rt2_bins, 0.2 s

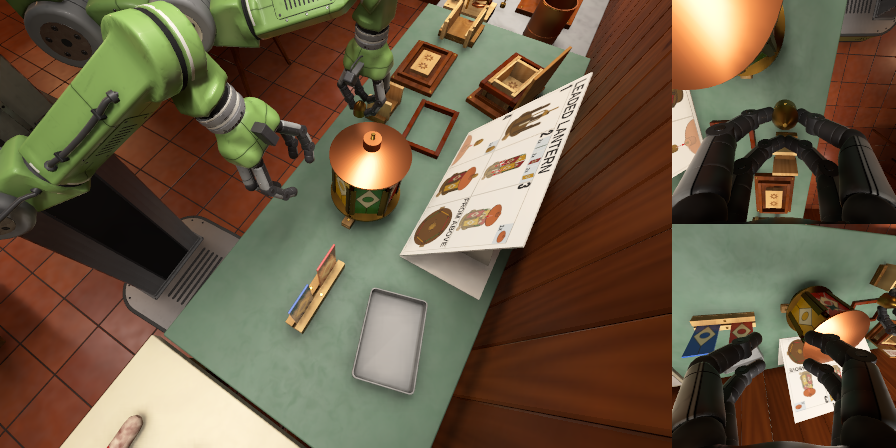R 478 190 255, 34 24 -91, -3 97 25, 47, tips 18 -32 147, 18 31 147, -18 31 147, -18 -31 147. L 484 467 168, -1 0 -100, -100 3 1, 20, tips 18 19 146, 18 -17 146, -18 -4 146, -18 6 146. Base. Camera 692 -45 703, -21 37 -91, 88 47 -1

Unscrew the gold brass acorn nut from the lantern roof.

0 146 166 136 116 100 162 161 128 128 128 128 128 128 128 128 128 128 128 128 121 140 89 128 127 104 244 128 128 128 128 128 128 128 128 128 128 128 128 128 128 128
